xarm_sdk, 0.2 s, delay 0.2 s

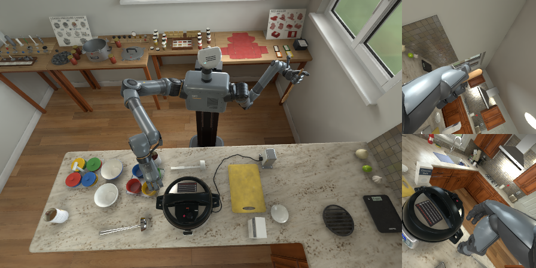R 681 -184 398, 2 -1 -100, 90 45 1, 57, tips 17 10 124, 27 84 124, 6 84 125, -16 84 121. L 12 540 480, 85 -40 35, -43 -90 0, 0, tips 57 -99 77, 25 -46 57, 6 -44 53, -14 -42 47. Base. Camera 922 71 1272, -51 -7 -86, -11 99 -1
right.set_servo_cartesian([680.5, -183.6, 397.9, 179.3, 0.8, 116.5])
right.set_gripper_position(509)
right.move_thumb(16.7, 9.9, 123.8)
right.move_index(26.9, 83.6, 124.2)
right.move_middle(5.6, 84.2, 124.7)
right.move_ring(-15.9, 84.2, 121.3)
left.set_servo_cartesian([12.3, 539.9, 480.0, 0.8, -69.8, 153.9])
left.set_gripper_position(0)
left.move_thumb(57.0, -98.9, 77.1)
left.move_index(25.3, -45.6, 56.6)
left.move_middle(5.6, -43.8, 53.1)
left.move_ring(-13.6, -41.5, 46.9)
base.move(0.0, 0.0, 0.0)

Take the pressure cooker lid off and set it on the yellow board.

right.set_servo_cartesian([713.3, -95.2, 379.3, 178.9, 0.6, 105.9])
right.set_gripper_position(512)
right.move_thumb(16.8, 9.7, 123.9)
right.move_middle(5.6, 84.4, 124.7)
right.move_ring(-16.3, 84.7, 121.3)
left.set_servo_cartesian([12.7, 541.1, 479.6, 1.0, -69.8, 153.7])
left.move_index(25.3, -46.9, 55.6)
left.move_middle(5.6, -46.7, 52.4)
left.move_ring(-13.7, -42.7, 46.1)
